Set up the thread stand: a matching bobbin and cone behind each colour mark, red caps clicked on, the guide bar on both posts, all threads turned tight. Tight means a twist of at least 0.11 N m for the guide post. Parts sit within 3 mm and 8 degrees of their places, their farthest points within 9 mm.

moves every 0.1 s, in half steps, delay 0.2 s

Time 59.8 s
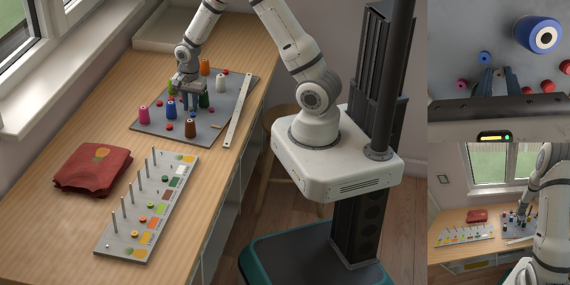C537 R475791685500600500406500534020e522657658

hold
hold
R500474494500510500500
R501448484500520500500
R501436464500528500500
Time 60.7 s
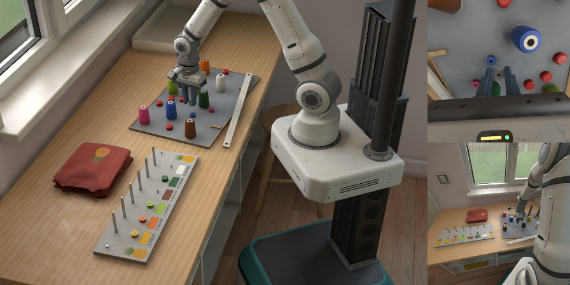C537 R475780677500600500416500554019e530650649

R483464431500538500500
R479468430500538500500
R479476428498540500500
R479484426498540500500
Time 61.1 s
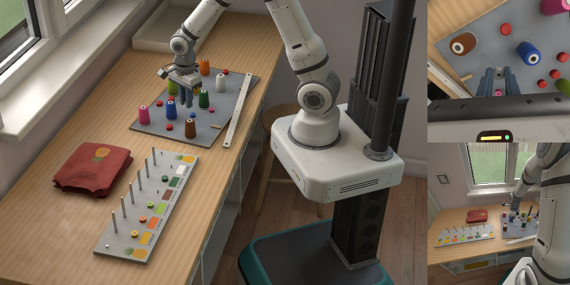C537 R472772662500600501434499575019e534646641

R482492424498540500500
R482498424500538502500
R484504423500538502500
R488510423498538500500
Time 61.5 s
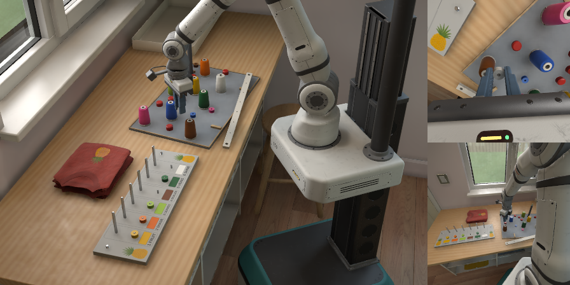C537 R468769647500600500457500590019e533646634

R490514423498540500500
R492518423498540500500
R496520423500538500500
R495526425500538500500
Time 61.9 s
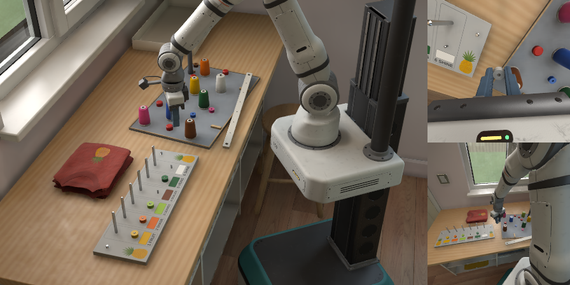C537 R465771631500600500484500599019e530647628

R495528425498540502500
R495532427498540502500
R495534431498536500500
R494534441500526500500
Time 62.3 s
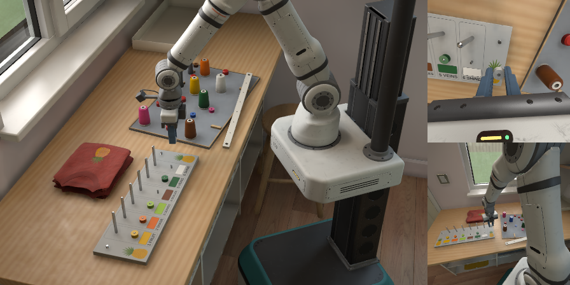C537 R464777616500600500512500599019e526650622

R495530454500514500500
R498518474
R501506492498502500500
hold
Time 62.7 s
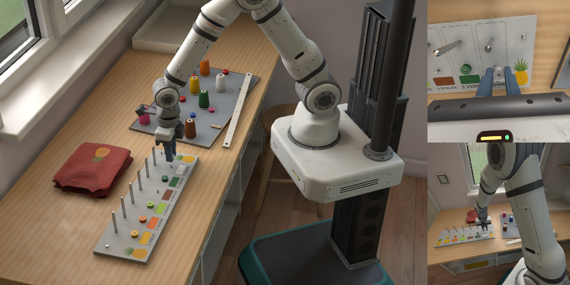C537 R463783604500600501527499596019e521653616

hold
R498506500
R498514500
R498518502
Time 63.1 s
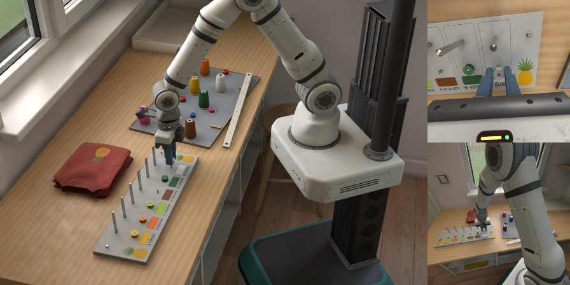C537 R464784604500600500528500596019e521653616

R500518502
R500518500
R500518500
hold
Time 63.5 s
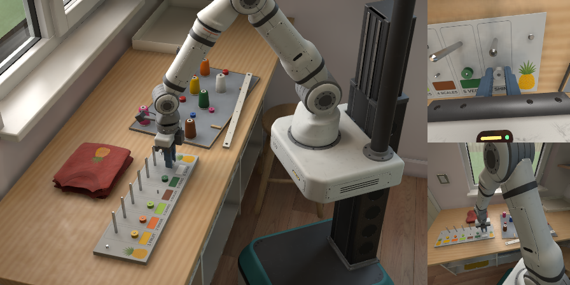C537 R463787604500600500528500596019e518655616

hold
hold
hold
R500500500500500500512
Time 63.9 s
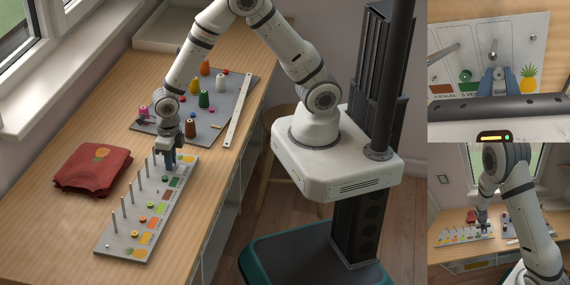C537 R463789604500600500528500596019e517656616

hold
hold
hold
R500496502
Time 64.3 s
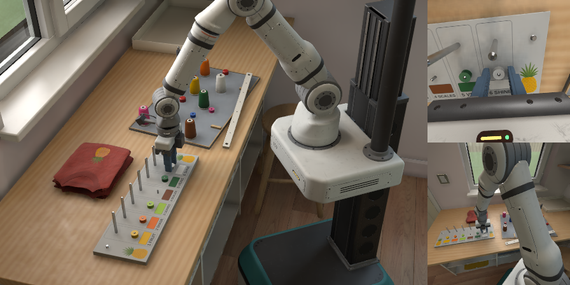C537 R463789604500600500528500596031e517656616

R501470508
R500444522
R502436554500502500500
R500446586500504500514
R500462606
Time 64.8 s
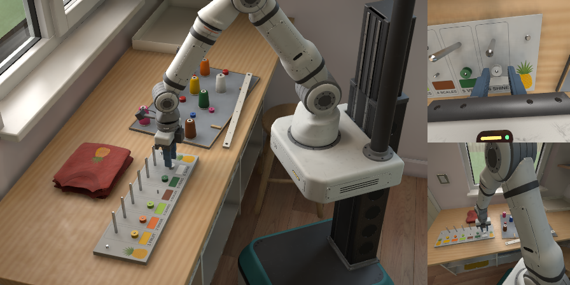C537 R463782607500600500528500596031e523651620

R502472612
R504476613502502500500
R508476615502504498500
R512478615
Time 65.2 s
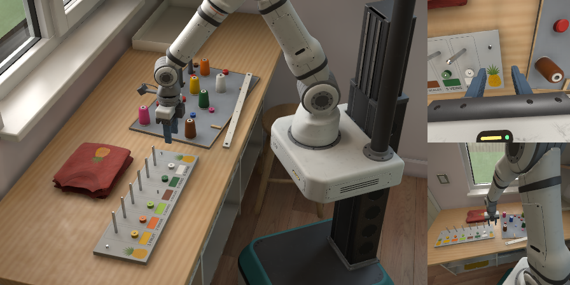C537 R463774629500600499530501595045e528648630

R516484615500502500500
R520492614502504500500
R522498614502504500500
R524500614
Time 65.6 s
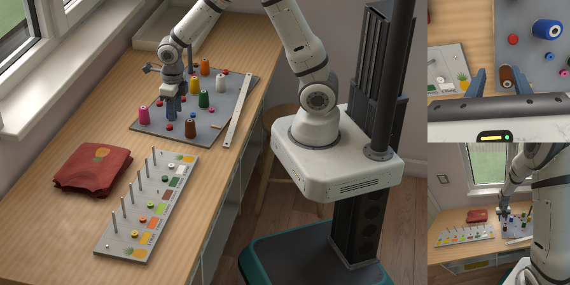C537 R466770652500600499532501595045e532647639

R524498614500502500500
R524496614502504500500
R524496614
R522496614502502500500
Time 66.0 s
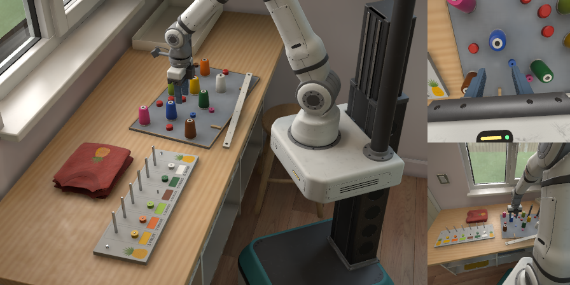C537 R471770676500600499534501594045e533648649

R522500612500502498500
R522506606500504498500
R519512598
R516516577502502500500
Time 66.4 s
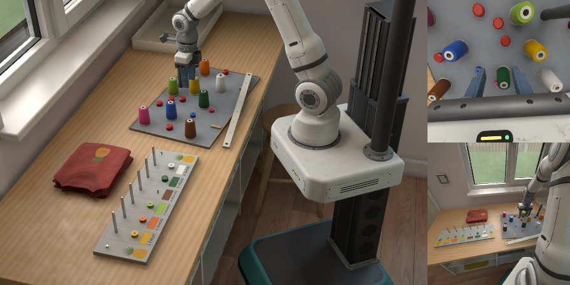C537 R475769699500600499536501593045e533652659

R510518553
R506512527
hold
hold
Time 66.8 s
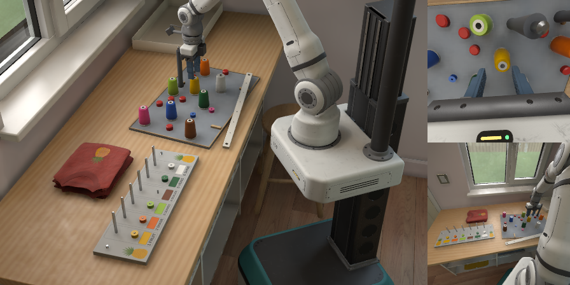C537 R478773714500600500537500593045e532655666

hold
R496514500
R496528500
R496538500
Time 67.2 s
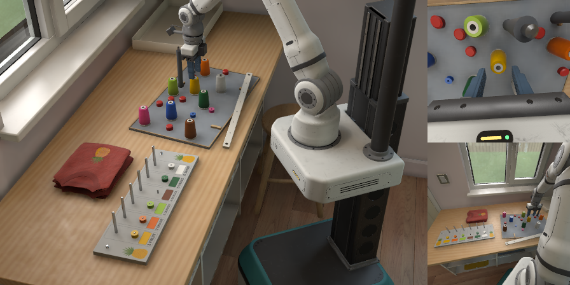C537 R478773714500600500537500593045e531655666

R498536500
R500530500
R500522500
R500512500
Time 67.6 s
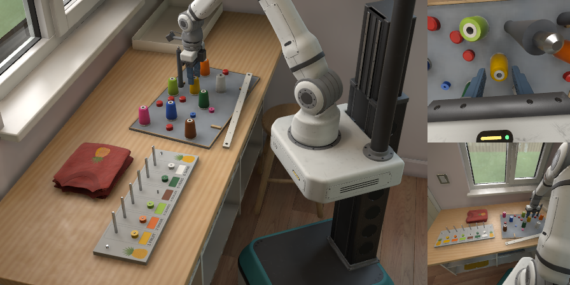C537 R478780714500600500537500593045e528658669

hold
hold
R502498500500500502484
R502500500
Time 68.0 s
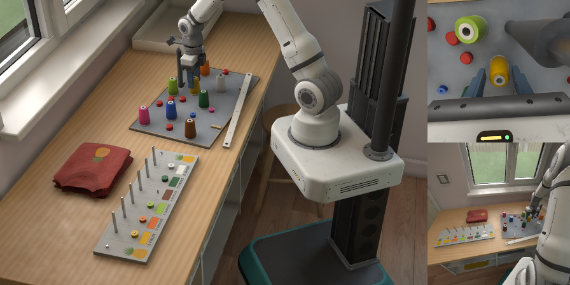C537 R478783714500600500537500593045e527659670

hold
hold
hold
R498500500500500500493
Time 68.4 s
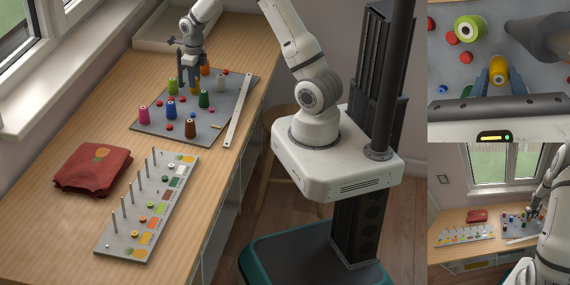C537 R478783714500600500537500593034e528659670

R498500500500500500504
hold
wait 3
R499470492
R495438482502500498500
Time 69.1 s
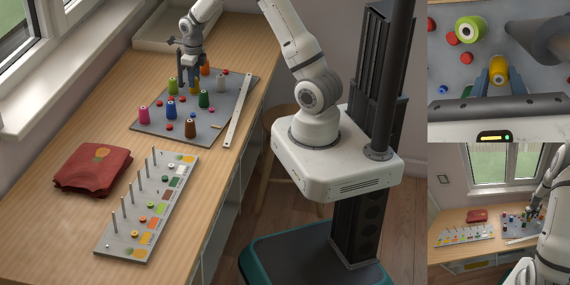C537 R478783714499600500537500593034e528659670

R487420455
R479424428500498500500
R473438408
R469452397498498500500
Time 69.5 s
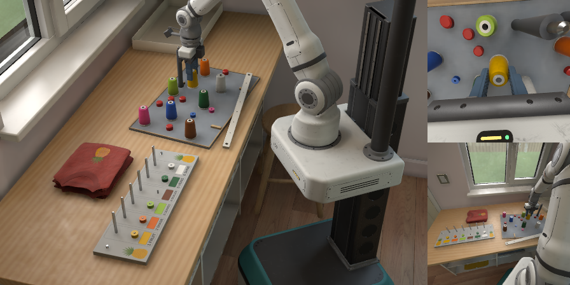C537 R475769705500600501537499593034e533652660

R468466391500498500500
R468472389
R468476387498498500500
R468480387498496500500
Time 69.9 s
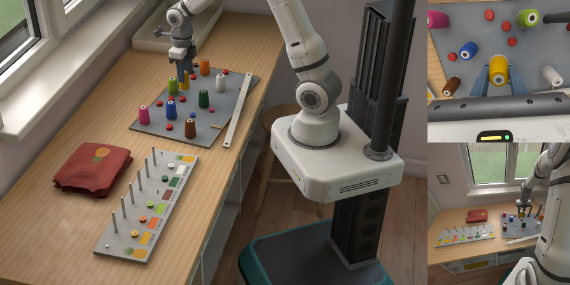C537 R469761683500600501536499593034e535647648

R468484385
R470486386
R468490385
R468492385498498500500
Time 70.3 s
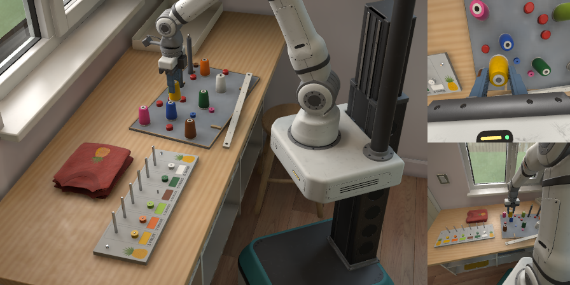C537 R463757660500600501534499594034e536645639

R468494385
R470494386498498500500
R470494386498498502500
R468496385
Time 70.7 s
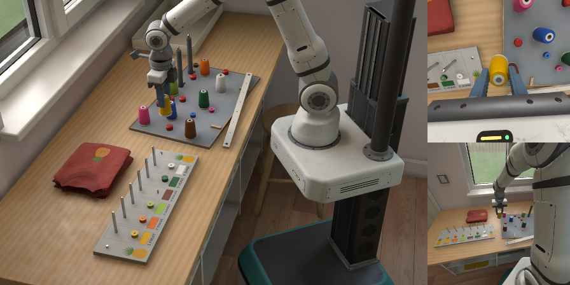C537 R456756636501600501533499594034e533646631

R468496385500498500500
R468496385
R470496386498498500500
R470496386498498502500
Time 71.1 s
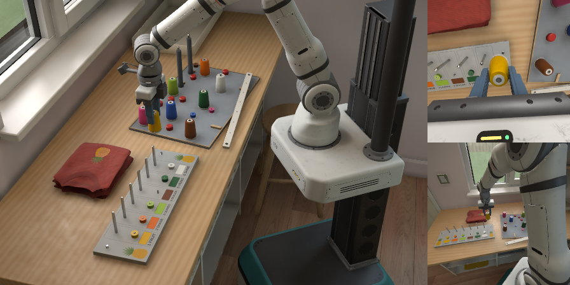C537 R450755612501600501532499595034e529648622

R468494385
R468494385500498500500
R470494387498496500500
R468496387
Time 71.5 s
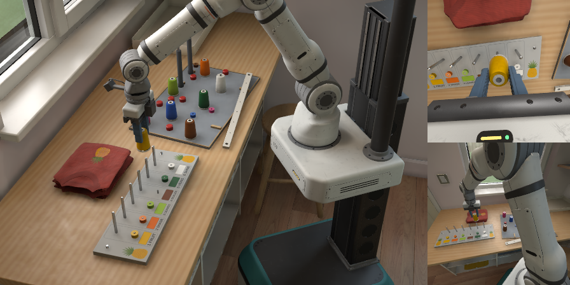C537 R444754589500600501530499595034e523653612

R468498385
R468500385500498500500
R470504386
R472508388
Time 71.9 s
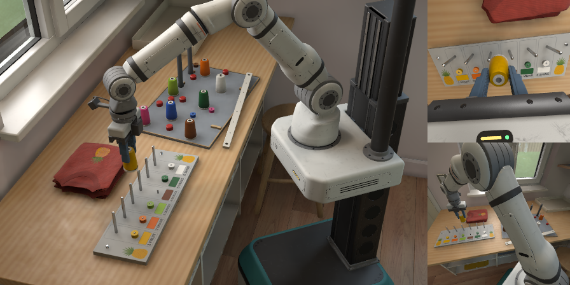C537 R437753565500600501529499596034e515660601

R474516394498498500500
R477522404
R481526426
R488524449
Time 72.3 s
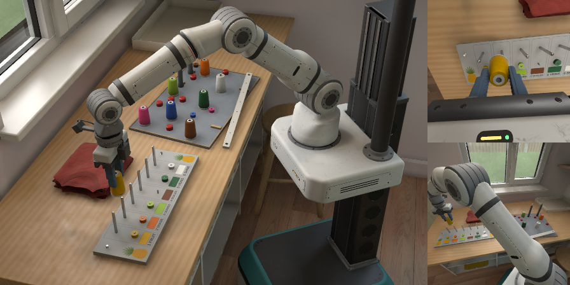C537 R432756543501600501527499596034e508673589

R496514474
hold
hold
R500498502
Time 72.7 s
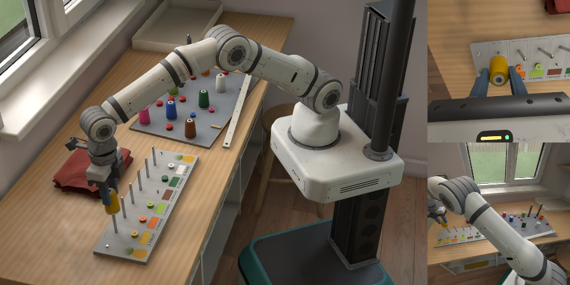C537 R430760536501600500528499596034e506678584

R500500502
R500506502500500502500
R500512502
R500518500
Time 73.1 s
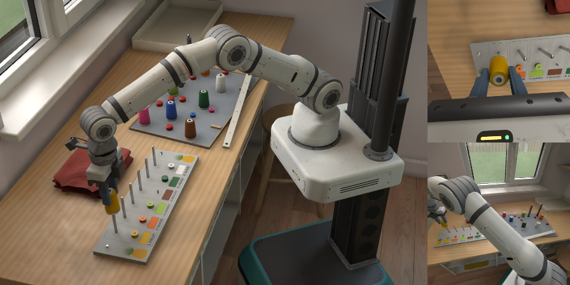C537 R430760536500600500528500596034e506678585

R500524500
R500542500
R500558500
R500568500
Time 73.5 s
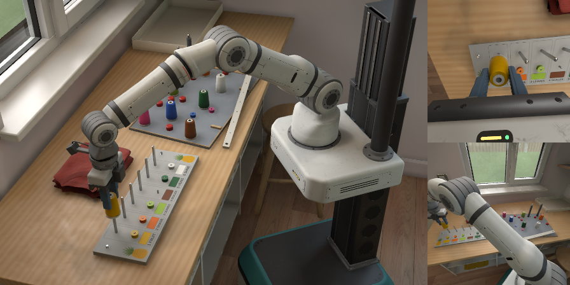C537 R430766536500600500528500596034e505679584

R502566500
R502550500
R500532500
R500512500
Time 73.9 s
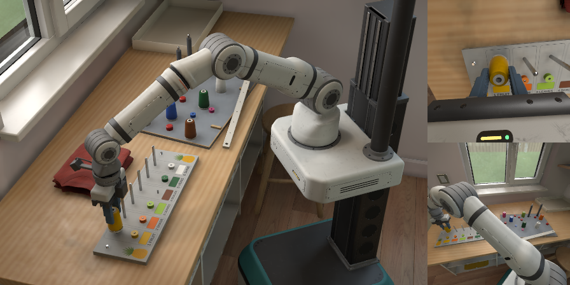C537 R430779536500600500528500596034e502684582

hold
hold
R500500500500500500512
hold
hold
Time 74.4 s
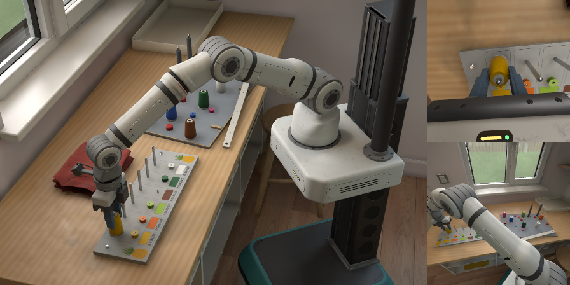C537 R430781536500600500528500596034e502685582

hold
R502484500500502500500
R502458500500506500500
R506432506500516500500
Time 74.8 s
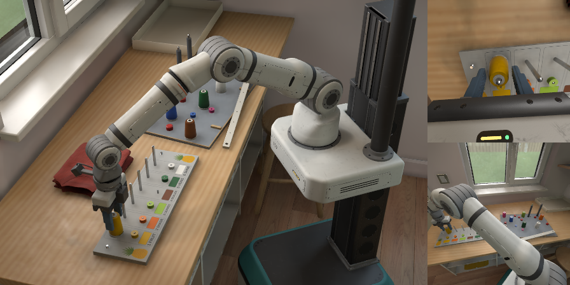C537 R430781536500600500528500596046e502684582

R511418519500528500500
R519426542500534500500
R529446572500536500500
R533468597500536500500
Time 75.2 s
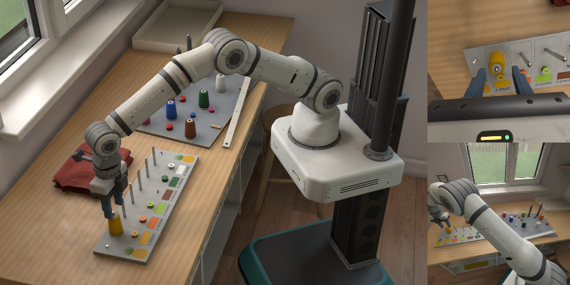C537 R432767538500600500541500591046e507675586

R534482607500536500500
R534492609500536500500
R532498611502536498500
R532500613502534498500
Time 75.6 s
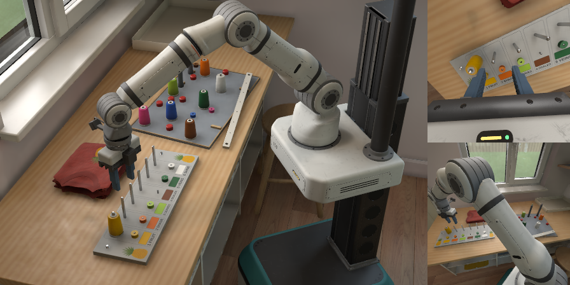C537 R438761558499600500563500578046e515662598

R532502613500534500500
R532502611500534500500
R532502611500536500500
R530504611502536498500
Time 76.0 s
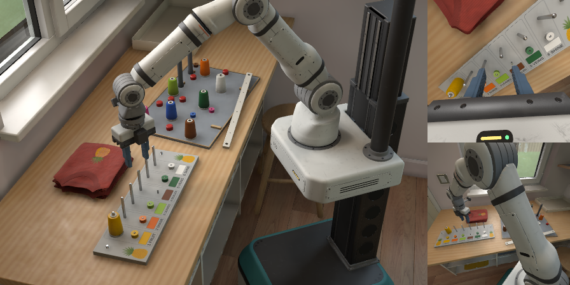C537 R445761581500600500580500560046e521654610

R532504613502534498500
R530502611500534500500
R530502611500536500500
R532502611502536500500
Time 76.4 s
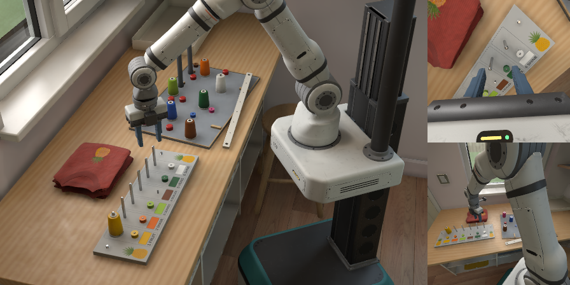C537 R451762604500600500593500538046e527649620

R532502611502536500500
R532500613500536500500
R532502613500536500500
R530502611502536500500
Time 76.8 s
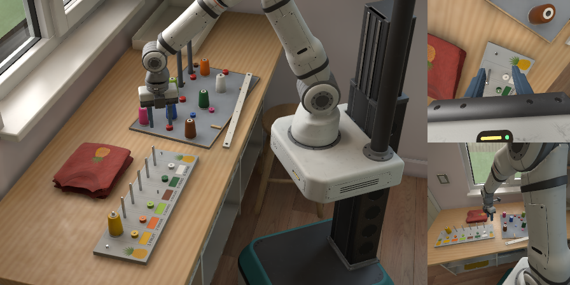C537 R458762627500600500599500512046e532646629

R530502611502536498500
R532500611500536498500
R532502613500536500500
R532502611502536500500
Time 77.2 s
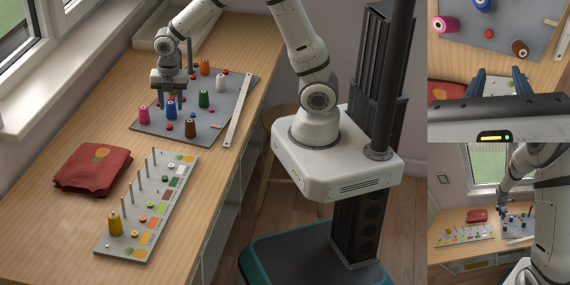C537 R464763650501600500599499486046e535645637

R532502611502536500500
R532502611502536500500
R532502613502536500500
R532502611502536500500
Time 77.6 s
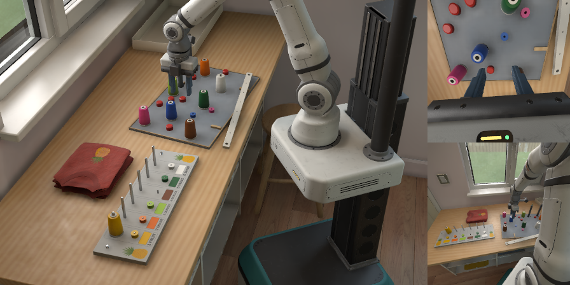C537 R471763673500600499592500461046e537646645

R532504611500536498500
R532504611500536500500
R532504613500536500500
R532504611502536500500
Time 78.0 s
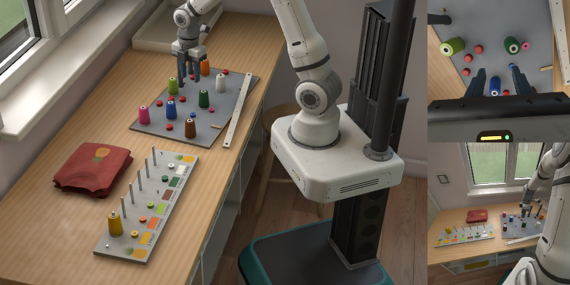C537 R478764696500600499579499438046e537648656

R530506611502534498500
R528508610502534498500
R526510612502536500500
R520516608502536500500
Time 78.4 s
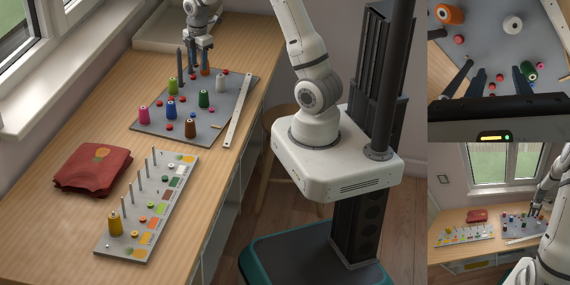C537 R484765719500600499561499421046e537653667

R513524599500532500500
R504530581500524500500
R496530558502514500500
R494522532502506500500
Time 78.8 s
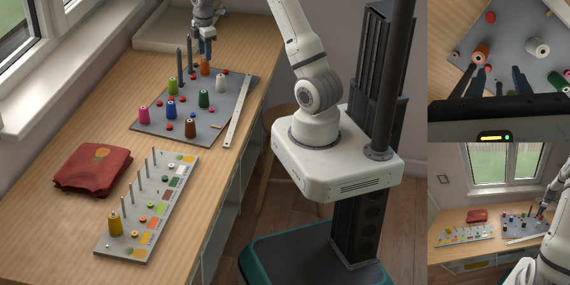C537 R488769741500600499540499408046e535661680

R495512514
hold
hold
hold
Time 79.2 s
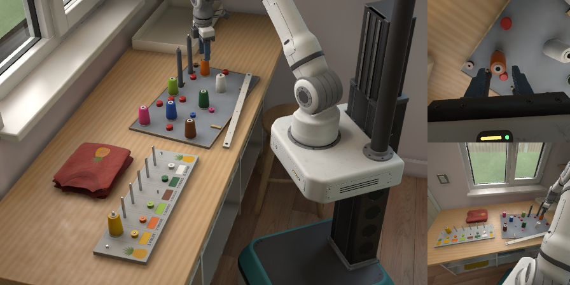C537 R487773747500600499536499407046e533665684

hold
R498514498
R498528498
R498538500
R500538500
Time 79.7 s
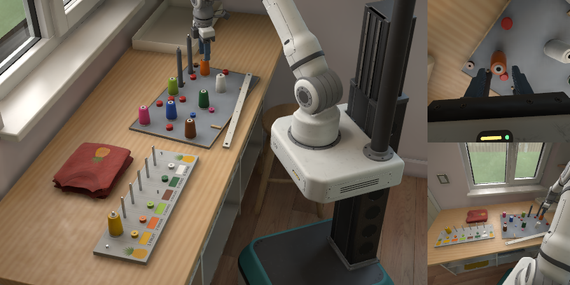C537 R487774747500600500536500407046e533666684

R500530500
R500522500
R500512500
hold
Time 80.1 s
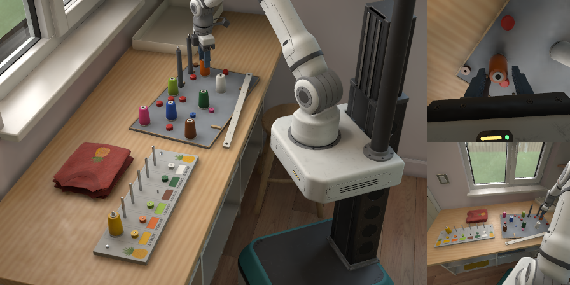C537 R486781747500600500536500407046e531668687

hold
R500498500500500500484
R500500500
hold
hold
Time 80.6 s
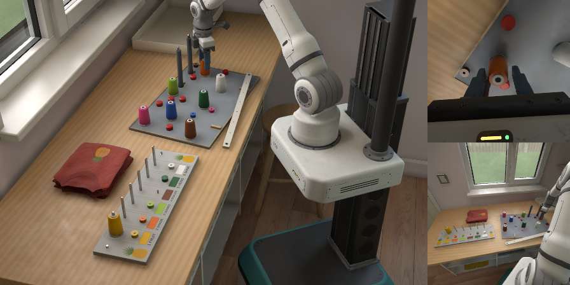C537 R487783747500600500536500407041e531669687

hold
R500500500500500500493
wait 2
R500470496500496500500
R503436490502492500500
R506412468502484500500
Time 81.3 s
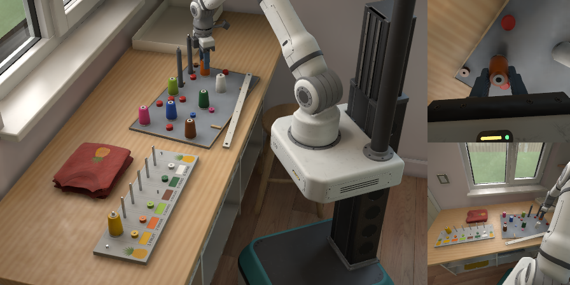C537 R487782747500600500536499407034e531668686

R510416443500478500500
R508438412498474500500
R504464394498472500500
R490482385500472500500
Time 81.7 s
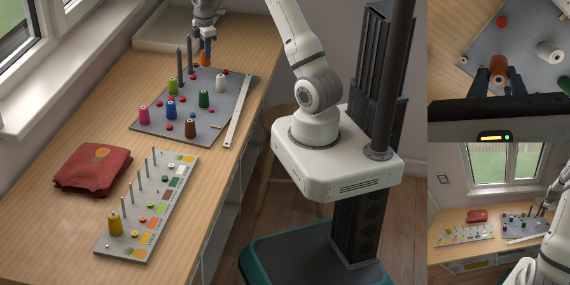C537 R488766738500600501548501412034e537656674

R480488386500474500500
R470488387498476500500
R464486389498476500500
R458484391498474500500
